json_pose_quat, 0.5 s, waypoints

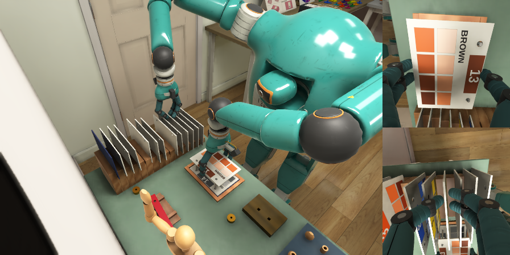R 367 -297 892, 0 0 -100, -100 1 0, 7, tips 0 -12 145, 12 12 147, -12 12 147. L 350 -43 829, 0 0 -100, 100 0 0, 101, tips 0 61 146, 12 -57 146, -12 -57 146. Base. Camera 728 307 1472, -45 -58 -68, -78 62 -1
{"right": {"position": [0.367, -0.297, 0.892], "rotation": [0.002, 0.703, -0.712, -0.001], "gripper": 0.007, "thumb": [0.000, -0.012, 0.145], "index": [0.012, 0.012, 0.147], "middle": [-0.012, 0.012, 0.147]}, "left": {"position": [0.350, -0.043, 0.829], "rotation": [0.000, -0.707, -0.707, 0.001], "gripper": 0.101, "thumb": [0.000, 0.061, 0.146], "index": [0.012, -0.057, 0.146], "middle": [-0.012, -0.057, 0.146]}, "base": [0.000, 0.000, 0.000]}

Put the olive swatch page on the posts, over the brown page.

{"right": {"position": [0.367, -0.297, 0.891], "rotation": [0.000, 0.702, -0.712, -0.005], "gripper": 0.003, "thumb": [0.000, -0.009, 0.146], "index": [0.012, 0.007, 0.147], "middle": [-0.012, 0.007, 0.147]}, "left": {"position": [0.350, -0.043, 0.824], "gripper": 0.086, "thumb": [0.000, 0.056, 0.147], "index": [0.012, -0.052, 0.147], "middle": [-0.012, -0.052, 0.147]}, "base": [-0.001, 0.000, 0.000]}
